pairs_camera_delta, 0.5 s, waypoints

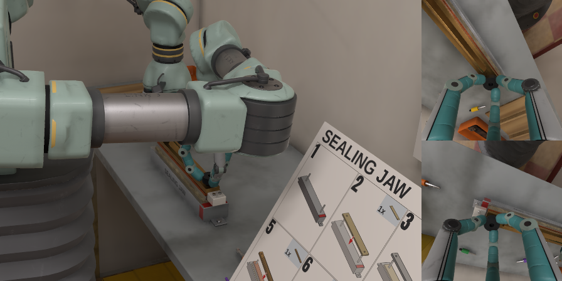R 0 61 1257, -4 90 44, -27 -44 86, 22, tips 0 -19 145, 18 7 145, -14 12 145. L -89 -23 1416, -5 90 44, -93 12 -35, 21, tips 0 18 144, 17 -11 145, -18 -2 144. Base. Camera 688, 4 -90 -44

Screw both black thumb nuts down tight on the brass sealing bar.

R: position x=+0 y=-2 z=+0 rotation rx=+0.1 ry=+0.3 rz=+0.1 grip=-15 thumb thumb_x=+1 thumb_y=+18 thumb_z=-10 index index_x=-31 index_y=-4 index_z=-18 middle middle_x=+16 middle_y=-25 middle_z=-16 | L: position x=+1 y=-2 z=-2 rotation rx=+0.0 ry=+0.5 rz=+0.1 grip=-21 thumb thumb_x=+0 thumb_y=-10 thumb_z=-4 index index_x=-10 index_y=+20 index_z=-9 middle middle_x=+9 middle_y=-2 middle_z=-2 | base forward=+0 left=+0 turn_left=+0.0
